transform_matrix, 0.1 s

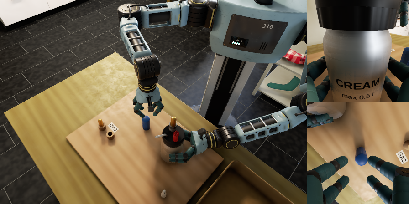R 469 -316 150, 0 0 -100, 46 -89 0, 30, tips 19 -23 131, 19 23 131, -19 23 131, -19 -23 131. L 553 -198 78, 42 -90 -10, -91 -42 1, 70, tips 18 42 131, 19 -44 131, -19 -45 131, -19 42 131. Base. Camera 913 -150 793, -59 -19 -78, -31 95 0
right matrix: 0.890 0.456 0.000 0.469 0.456 -0.890 -0.001 -0.316 -0.001 0.001 -1.000 0.150; gripper: 0.030; thumb: 0.019 -0.023 0.131; index: 0.019 0.023 0.131; middle: -0.019 0.023 0.131; ring: -0.019 -0.023 0.131
left matrix: 0.049 -0.906 0.421 0.553 -0.091 -0.424 -0.901 -0.198 0.995 0.006 -0.103 0.078; gripper: 0.070; thumb: 0.018 0.042 0.131; index: 0.019 -0.044 0.131; middle: -0.019 -0.045 0.131; ring: -0.019 0.042 0.131
base: 0.000 0.000 0.000

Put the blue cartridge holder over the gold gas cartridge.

right matrix: 0.847 0.532 -0.001 0.463 0.532 -0.847 0.000 -0.327 -0.001 0.000 -1.000 0.117; gripper: 0.031; thumb: 0.019 -0.024 0.131; index: 0.019 0.024 0.131; middle: -0.019 0.022 0.131; ring: -0.019 -0.022 0.131
left matrix: 0.049 -0.905 0.422 0.553 -0.090 -0.424 -0.901 -0.198 0.995 0.006 -0.102 0.078; gripper: 0.055; thumb: 0.018 0.014 0.127; index: 0.020 0.000 0.120; middle: -0.018 -0.002 0.121; ring: -0.018 0.000 0.119
